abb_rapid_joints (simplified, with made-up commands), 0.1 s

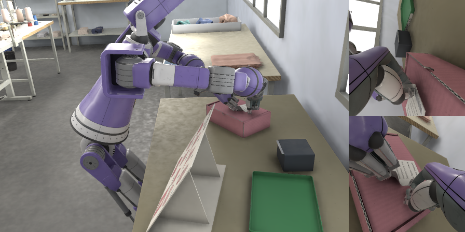R joints 110 12 -109 69 113 -38 -27, 539 89 875, -7 -1 -100, 27 96 -3, 0, tips 19 63 107, 21 43 64, 6 40 64, -10 38 59. L joints 70 62 -75 127 14 -35 0, 484 120 898, 70 9 -70, -22 97 -10, 0, tips 14 -34 123, 19 -45 123, 7 -45 62, -10 -43 56. Torso joints 438. Base. Camera 246 -1370 1579, -3 90 -43, 100 1 -5
T_ROB_R: MoveAbsJ [110.5,11.6,-108.7,69.4,112.9,-38.0,-27.1], v10, fine, tool0;
T_ROB_R: g_MoveTo 0.0;
T_ROB_R: Set_thumb [19.4,62.5,107.0];
T_ROB_R: Set_index [20.9,43.2,63.7];
T_ROB_R: Set_middle [5.6,40.1,64.3];
T_ROB_R: Set_ring [-9.7,37.7,59.0];
T_ROB_L: MoveAbsJ [70.3,61.8,-74.6,127.1,14.1,-34.7,-0.4], v10, fine, tool0;
T_ROB_L: g_MoveTo 0.0;
T_ROB_L: Set_thumb [13.6,-34.4,123.2];
T_ROB_L: Set_index [18.7,-44.6,123.4];
T_ROB_L: Set_middle [6.6,-44.7,62.5];
T_ROB_L: Set_ring [-10.3,-43.1,55.8];
Set_torso [438.3];
Set_base [0.0,0.0,0.0];

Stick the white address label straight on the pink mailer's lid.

T_ROB_R: MoveAbsJ [109.9,10.6,-109.7,68.3,112.3,-38.2,-27.0], v80, fine, tool0;
T_ROB_R: Set_thumb [17.4,54.5,112.0];
T_ROB_R: Set_index [20.9,41.5,64.2];
T_ROB_R: Set_middle [5.6,39.3,64.7];
T_ROB_R: Set_ring [-9.7,37.8,59.0];
T_ROB_L: MoveAbsJ [71.6,60.7,-73.9,127.2,16.6,-38.7,0.9], v60, fine, tool0;
T_ROB_L: Set_thumb [12.5,-50.4,117.2];
T_ROB_L: Set_index [19.8,-32.1,117.1];
T_ROB_L: Set_middle [6.6,-44.8,62.4];
T_ROB_L: Set_ring [-10.3,-43.1,55.7];
Set_base [0.0,0.1,0.0];
